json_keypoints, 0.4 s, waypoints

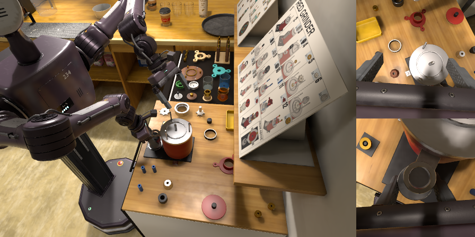R 390 100 61, 27 26 -93, 70 -71 0, 55. L 489 182 280, 57 -12 -81, -21 -98 0, 110. Base. Camera 777 -353 856, -32 57 -76, 91 41 -7
{"right": {"points": [357.9, 68.8, 172.1, 363.9, 126.4, 60.5, 416.3, 73.2, 60.9]}, "left": {"points": [420.6, 197.2, 377.3, 475.9, 118.7, 280.3, 502.8, 245.9, 279.8]}, "base": [0.0, 0.0, 0.000]}

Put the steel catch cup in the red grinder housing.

{"right": {"points": [359.3, 67.9, 166.5, 367.6, 122.8, 55.3, 413.2, 76.5, 54.8]}, "left": {"points": [420.7, 197.0, 377.4, 475.9, 118.6, 280.3, 502.8, 245.7, 279.9]}, "base": [-0.1, -0.1, 0.000]}
